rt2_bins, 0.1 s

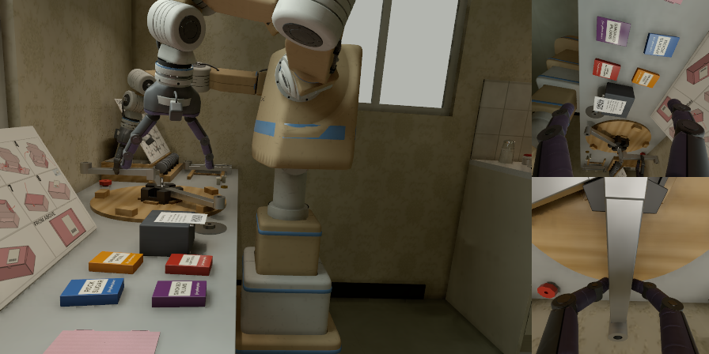R 566 -177 889, 24 1 -97, 0 100 1, 23, tips 0 -20 145, 0 19 146. L 290 394 1018, 9 -30 -95, 96 28 0, 126, tips 0 75 146, 0 -74 147. Base. Camera 167 1048 1125, -8 -98 -19, -100 7 6

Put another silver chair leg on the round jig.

0 128 128 127 128 128 128 239 128 128 128 128 128 128 128 128 128 128 128 128 0 128 128 128 128 128 128 128 128 128
